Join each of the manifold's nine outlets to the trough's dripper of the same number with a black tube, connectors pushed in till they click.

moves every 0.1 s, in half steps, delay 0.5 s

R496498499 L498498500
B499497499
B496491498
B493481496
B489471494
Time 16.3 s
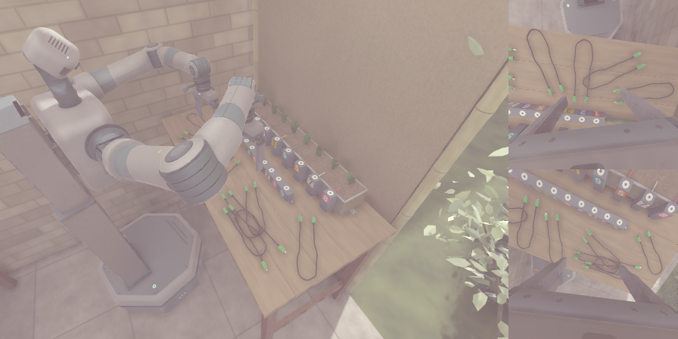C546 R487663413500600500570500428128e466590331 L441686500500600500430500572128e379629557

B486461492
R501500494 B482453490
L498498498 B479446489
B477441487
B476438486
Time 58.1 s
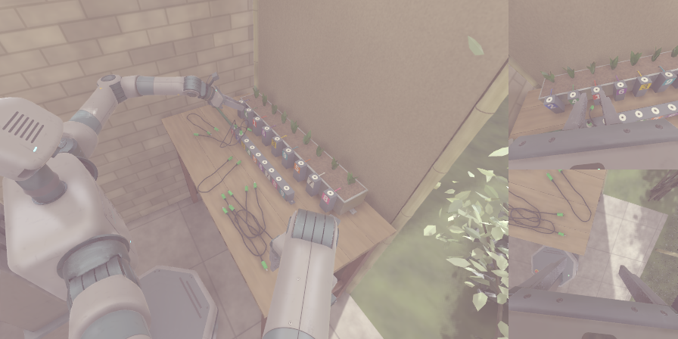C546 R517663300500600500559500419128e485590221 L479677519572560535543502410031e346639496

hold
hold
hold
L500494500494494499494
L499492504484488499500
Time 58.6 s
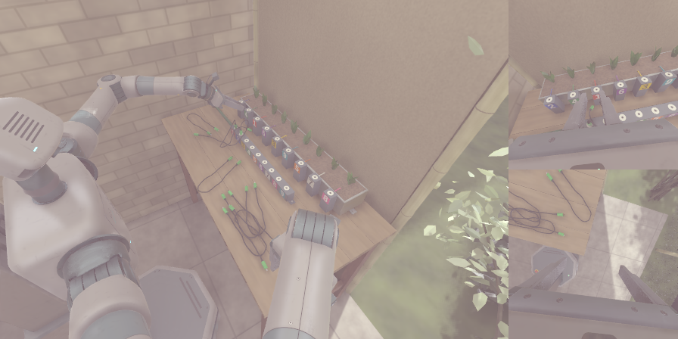C546 R517663300500600500559500419128e485590222 L479677519572560535543502410031e346639496

L502488511468474496500
Re503500505 L503488517452458495500e535488498
L508494524436442494500e553486498
L510502532426428494500
L514516533421416496500
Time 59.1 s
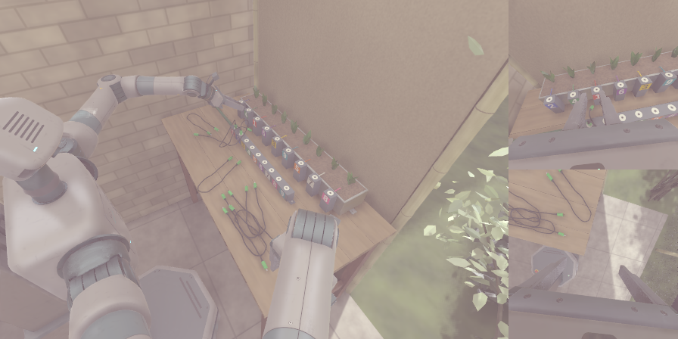C546 R517663300500600500559500419128e485590222 L479676519571561535545500410025e346638496

L512530533421410497500
L511540527423404498500
L510546522427400501500
Re503498505 L509550516433398502500e595502479
L508552512438394503500
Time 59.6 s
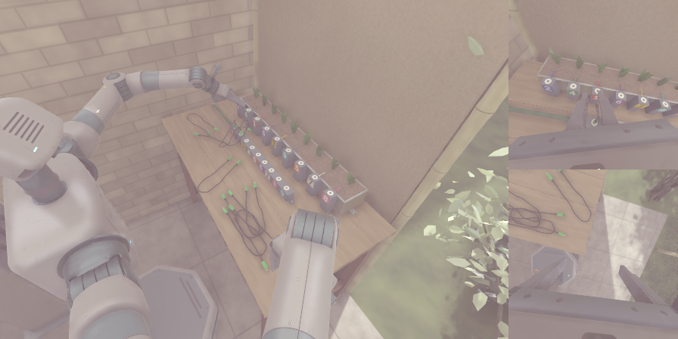C546 R517663300500600500559500419128e485591221 L481676525561572533572466440025e355637496

L506552509444392504500
L505552507448388505500
R498498500 L505554505454386506500
L504554503460386509500
L504554503466388508500
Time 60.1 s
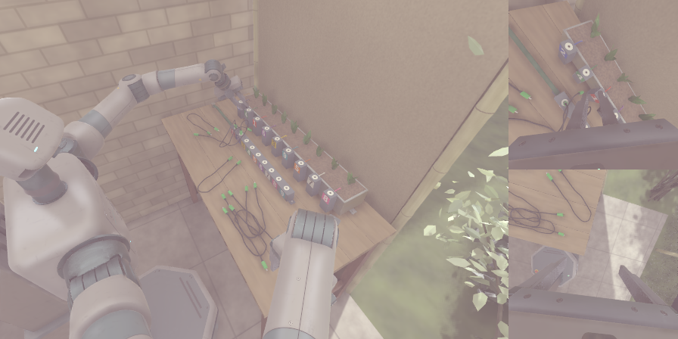C546 R517663300500600500559500419128e485591221 L484685529541587528587453517025e372637494

L504554501472392507500
L502554498480408507500
L502550498487428504500
L500544498493454503500
L500538500496474501500
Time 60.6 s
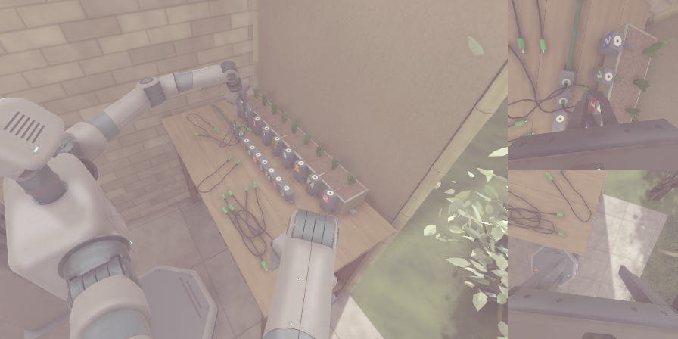C546 R517663300500600500559500419128e485591221 L485696531519596521548472583025e392639487

L500532500
L500528500
L500520498500498500500
L498512500
hold
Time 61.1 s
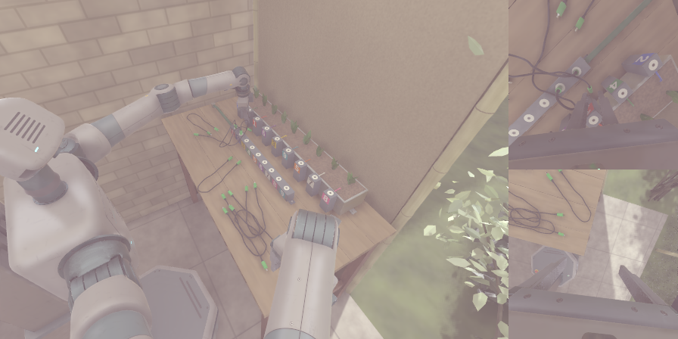C546 R518663300500600500559500419128e485591221 L486706530507598517506482598025e404642481

hold
hold
hold
hold
hold
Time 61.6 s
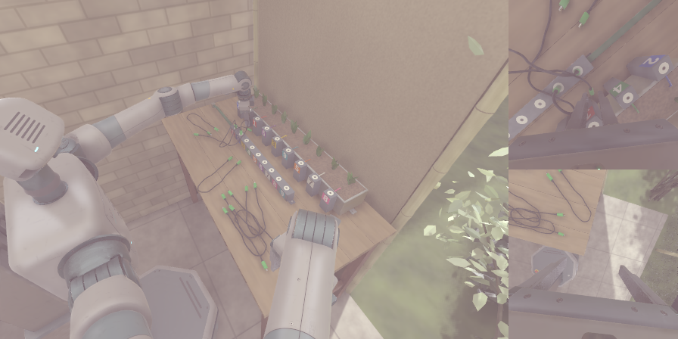C546 R518663300500600500559500419128e485591221 L487710530507598517503483598025e406644480

L496498499
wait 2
L496518499500500502500
L496540501499500504500
L498556502
L497558504
L497546504
L498530502
L498516500
hold
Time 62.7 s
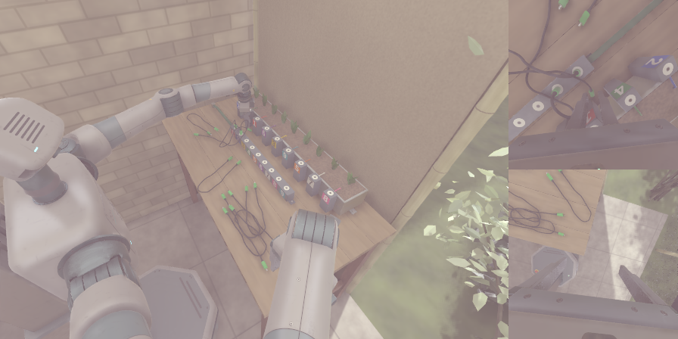C546 R517663300500600500559500419128e485591221 L486715531505598517504483599025e408646478

hold
L496500499500500500495
hold
L496498499500500500481
hold
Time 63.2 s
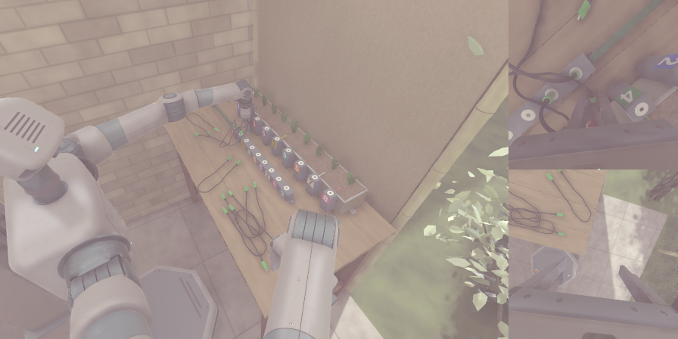C546 R518663300500600500559500419128e485591221 L487721531505598517504483599025e410649477

hold
hold
hold
L496496499
L496494499
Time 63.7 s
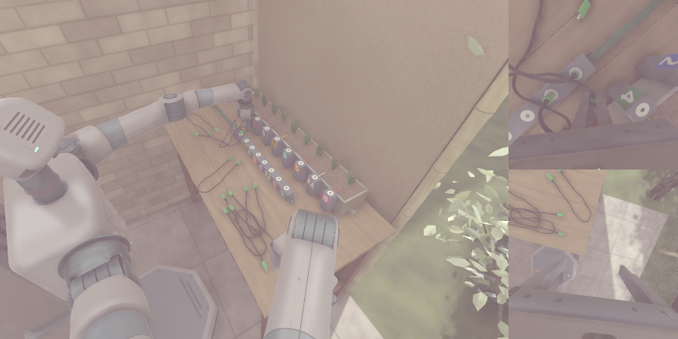C546 R518663300500600500559500419128e485591221 L487721531505598517504483598013e410649477

L496488499
L494482499
L492474499
L492468499
L490460498
L490454498500502500500
L488450498500512500500
L488446498500526498500
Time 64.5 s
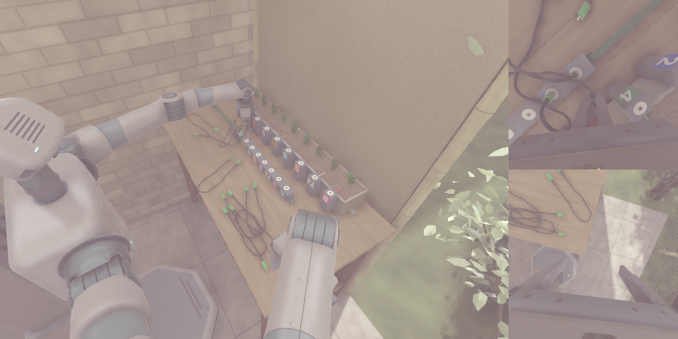C546 R518663300500600500559500419128e485591221 L486719531505598517504483598013e409648477

L489446496500546498500
L489446496501566496500
L489446496501588494500
L489446496504606491500
L489444496508616487500
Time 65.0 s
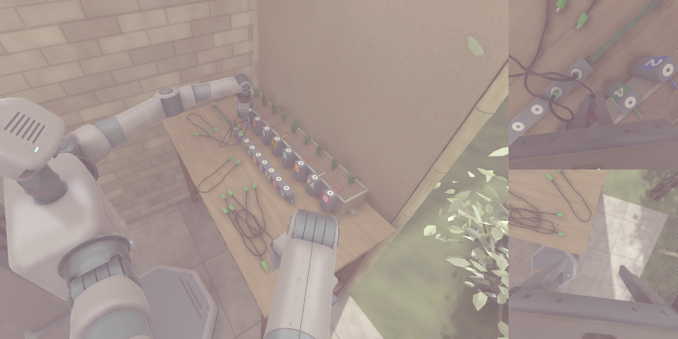C546 R518663300500600500559500419128e485591221 L485711531506598517509483598013e405644480

L489444494513620484500
L489444492518622481500
L492444490522622480500
L496446487527620477500
L503448486531618475500
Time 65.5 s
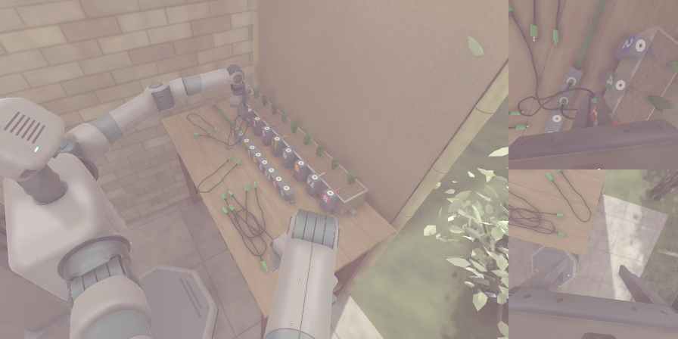C546 R518663300500600500559500419128e485591221 L484701530518598512559479578013e394641486

L515460485536616472500
L529472485540616471500
L541488485545614468500
L547498490549610466500
L548508493554608463500
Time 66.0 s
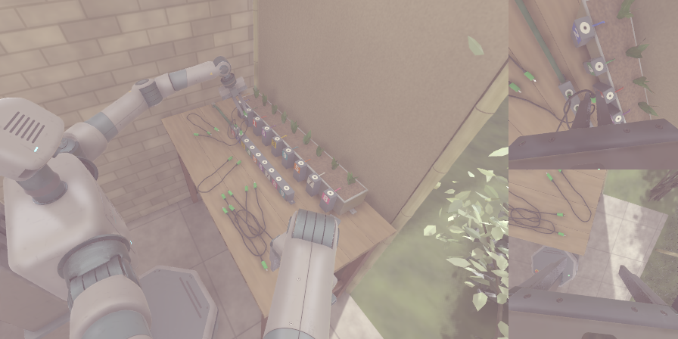C546 R517663300500600500559500419128e485591221 L483691529537593504592463508013e380641492

L546510494558604462500
L541512498562602461500
L537510499565596459500
L533508498560586462500
L527508499555572468500
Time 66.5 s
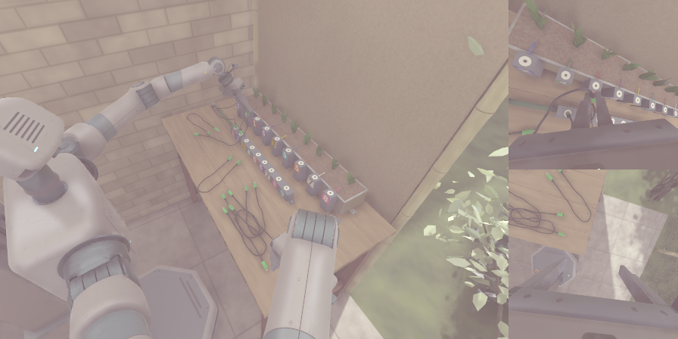C546 R518663300500600500559500419128e485591221 L490688527555584495561456434013e378646492

L523504498544554474500
L516504499534538482500
L512502500521524488500
hold
hold
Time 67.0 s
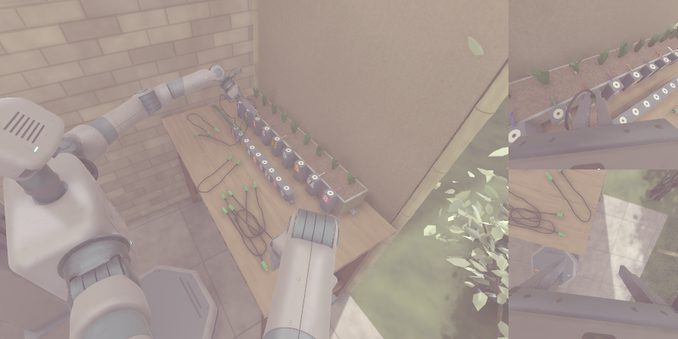C546 R517663300500600500559500419128e485591221 L498690526568572488499484401013e379653491

L500498498
hold
hold
hold
L496506497
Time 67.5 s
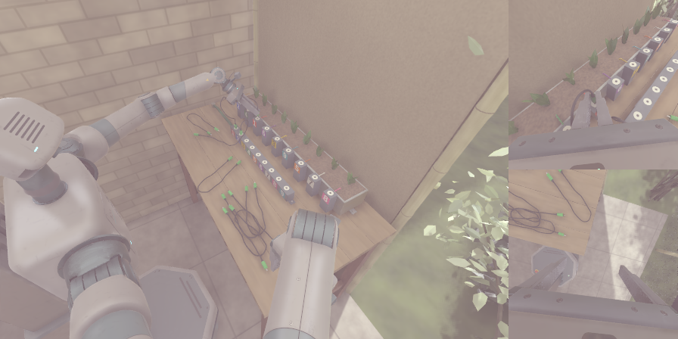C546 R517663300500600500559500419128e485591221 L500691527572568486481500402013e381655490

L496514497
L496518497
L496520497500498500500
L498520498502492502500
L496524497501484504500
L496528499501478504500
L496530499499478506500
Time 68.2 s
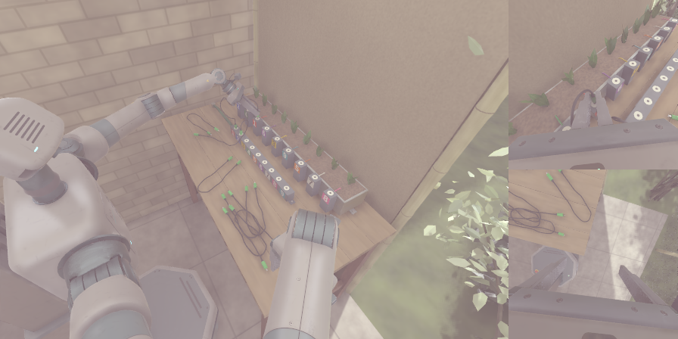C546 R517663300500600500559500419128e485591221 L501693526572568486481500402013e380656490

L496530499499484506500
hold
hold
hold
hold
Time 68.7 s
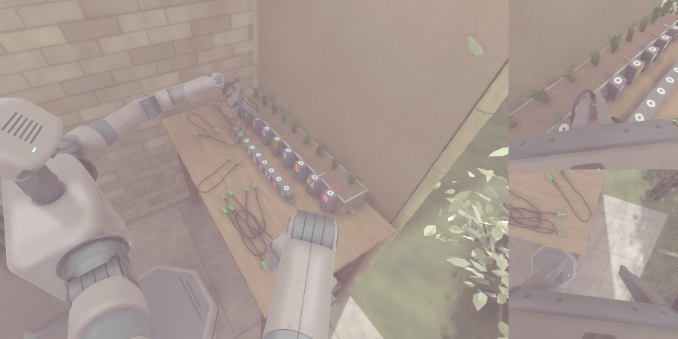C546 R517663300500600500559500419128e485591222 L500695526573568494491501400013e376658491

hold
L496534497499498506500
L496542497499494508500
L496550497498488510500
L496558497498482512500
L496562497497476514500
L494556497498474512500
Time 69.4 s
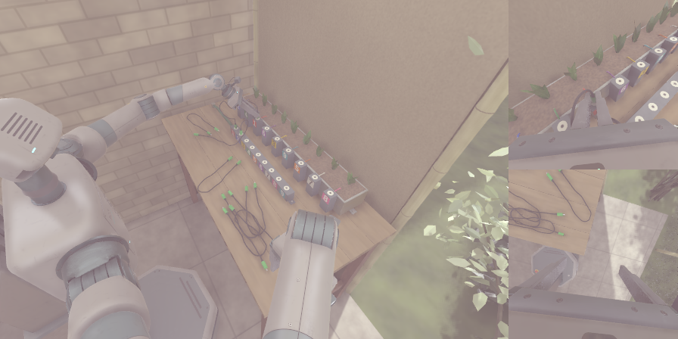C546 R517663300500600500559500419128e485591222 L500695526573568497495501400013e375658491

L494558497497472514500e502498500
L494558499496474511500
hold
L496556497496490511500
L496556497
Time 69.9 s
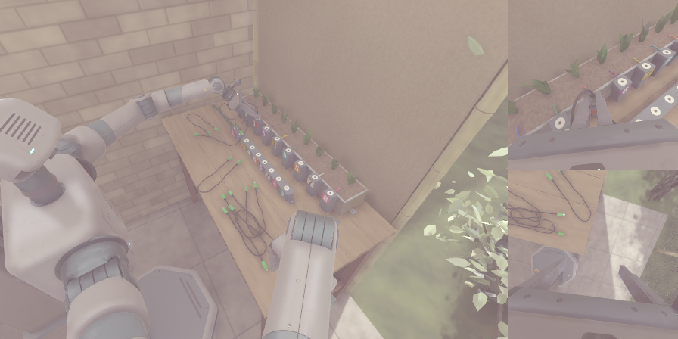C546 R517663300500600500559500419128e485590222 L500696527573569506507501400013e373658492

hold
hold
hold
L496540497496500509500
L496524497499500506500
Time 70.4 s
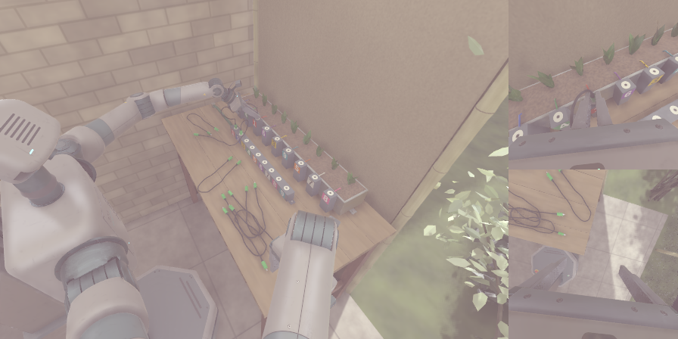C546 R517663300500600500559500419128e485591222 L500696527571568514519501402012e372657492

L496508497499500504500
L498494498500500500519
L498492498
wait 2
L494490499
L488486498
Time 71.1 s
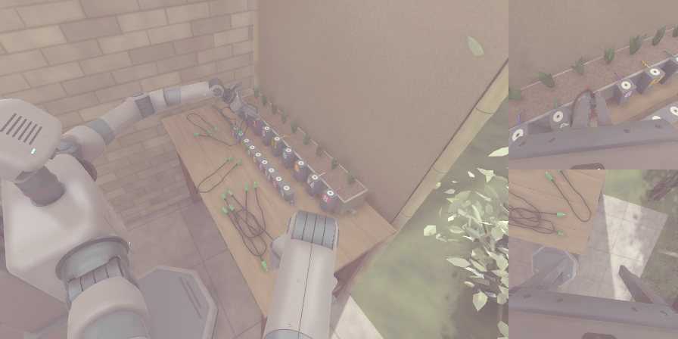C546 R518663300500600500559500419128e485591222 L500696527571569515519501402012e371656493

L480478500
L460458507
L436438517
L407420531
L381410539501502504500
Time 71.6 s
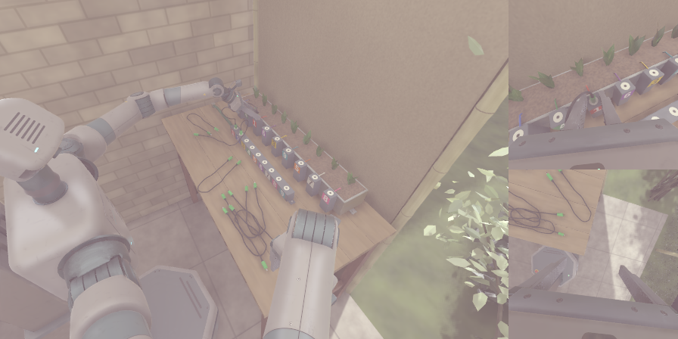C546 R517663300500600500559500419128e485591221 L500695526571569515519501402031e370656493

L358408529506504513500
L336402516509504526500
L306398506517506542500
L275394505524506557500
L485484495499498496500 B500500500
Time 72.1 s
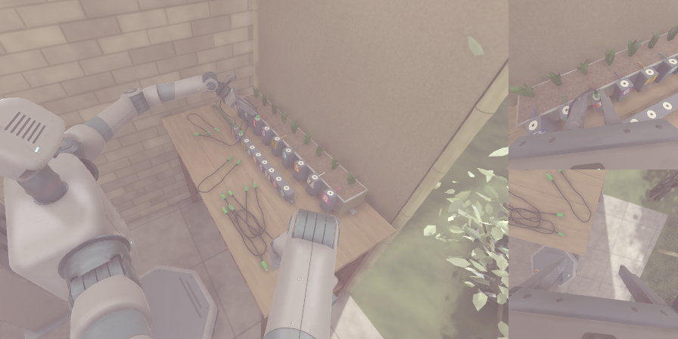C546 R518663300500600500559500419128e485591221 L490687529571569514519501402030e360651495

L482480499
hold
hold
hold
hold
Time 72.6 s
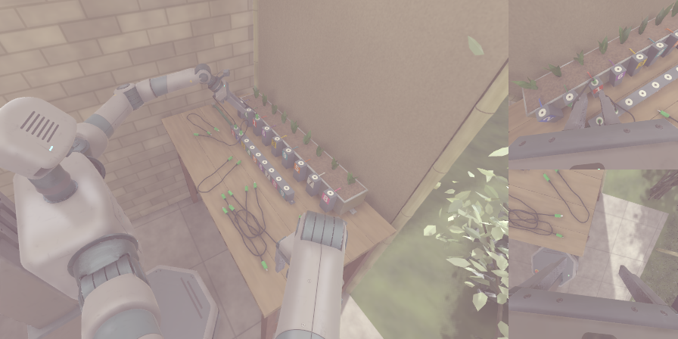C546 R520664300499600500558500419128e483592219 L481685526565576509509503400028e354649496

hold
L488482512
L500494508505494497500
L514500492503504493500
L523500474500518488500
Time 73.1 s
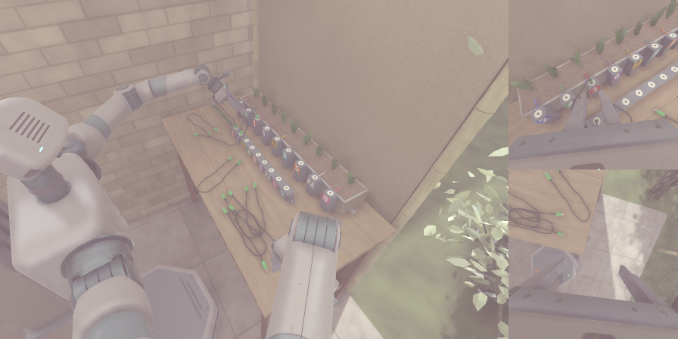C546 R518663299499600500558500419128e484591220 L483687524565576506508502400030e356649496

L521490451497534481500
L520474437497544475500
L529448442495538460500
L545422457491524448500
L556396474487510439500
